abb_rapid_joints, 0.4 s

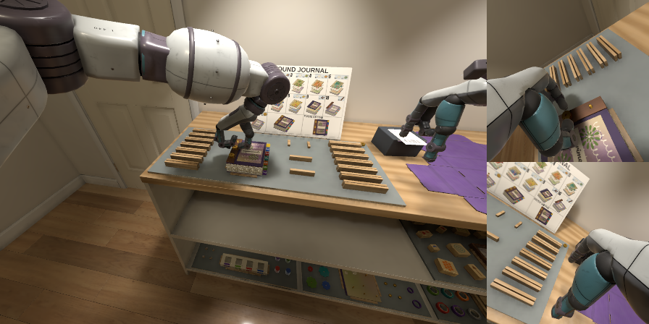R joints 149 70 -99 113 -104 71 -133, 741 -351 173, 0 0 -100, 100 0 0, 63, tips 21 3 155, 24 117 157, 7 57 118. L joints 146 26 -114 91 93 -106 154, 788 145 58, 0 -5 -100, 9 -99 5, 10, tips 24 -36 133, 26 -80 135, 9 -54 93. Torso joints 270. Base. Camera 266 16 412, 78 15 -61, 18 -98 0
T_ROB_R: MoveAbsJ [149.1,70.0,-99.3,113.5,-104.3,71.1,-133.4], vmax, fine, tool0;
T_ROB_R: g_MoveTo 63.3;
T_ROB_R: Set_thumb [21.2,3.0,155.5];
T_ROB_R: Set_index [24.5,116.8,156.6];
T_ROB_R: Set_middle [7.3,56.6,118.2];
T_ROB_L: MoveAbsJ [145.9,25.6,-114.2,90.6,93.1,-106.1,154.2], vmax, fine, tool0;
T_ROB_L: g_MoveTo 10.4;
T_ROB_L: Set_thumb [24.2,-36.1,132.8];
T_ROB_L: Set_index [26.0,-79.9,135.2];
T_ROB_L: Set_middle [8.7,-54.0,92.5];
Set_torso [270.1];
Set_base [0.0,0.0,0.0];

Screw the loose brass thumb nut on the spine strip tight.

T_ROB_R: g_MoveTo 84.9;
T_ROB_R: Set_thumb [21.2,-14.0,151.5];
T_ROB_R: Set_index [22.0,128.9,153.4];
T_ROB_R: Set_middle [8.4,54.4,92.8];
T_ROB_L: g_MoveTo 10.3;
T_ROB_L: Set_thumb [24.3,-35.6,132.8];
T_ROB_L: Set_index [25.8,-79.8,135.1];
T_ROB_L: Set_middle [8.8,-54.2,91.9];
Set_base [0.1,-0.1,0.0];
